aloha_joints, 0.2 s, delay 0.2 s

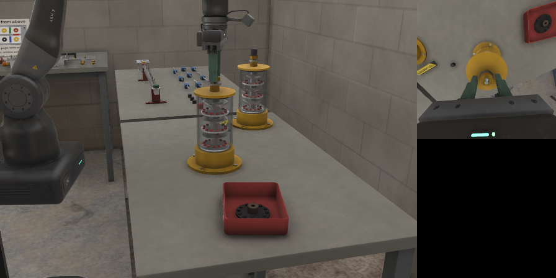R joints -8 29 75 0 76 -160, 568 7 253, 0 0 -100, -20 -98 0, 40. Torso joints 453. Base. Camera 527 -1110 475, 2 94 -34, 100 -2 0
[-0.143, 0.511, 1.305, 0.000, 1.330, -2.796, 0.36, 0.453, 0.000, 0.000, 0.000]

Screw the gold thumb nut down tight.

[-0.143, 0.511, 1.305, 0.000, 1.329, -2.794, 0.16, 0.453, 0.000, 0.000, 0.000]
